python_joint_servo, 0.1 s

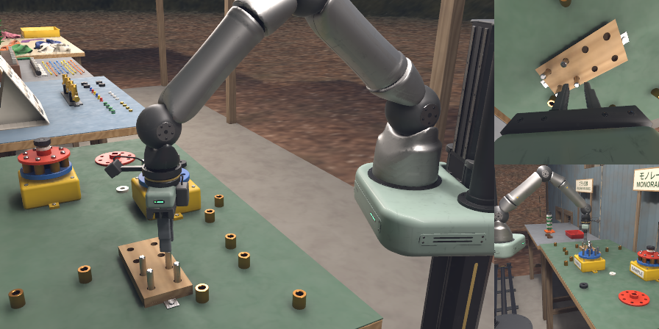R joints -21 43 4 91 -4 46 25, 565 224 80, 0 0 -100, 1 -100 0, 28. Torso joints 524. Base. Camera 434 1013 527, -3 -94 -35, -100 3 0
arm.servo_j([-0.359, 0.748, 0.067, 1.594, -0.071, 0.801, 0.444])
arm.gripper.move(0.028)
torso.move(0.524)
base.move(0.000, 0.000, 0.000)

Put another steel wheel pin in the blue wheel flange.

arm.servo_j([-0.361, 0.775, 0.064, 1.593, -0.072, 0.774, 0.445])
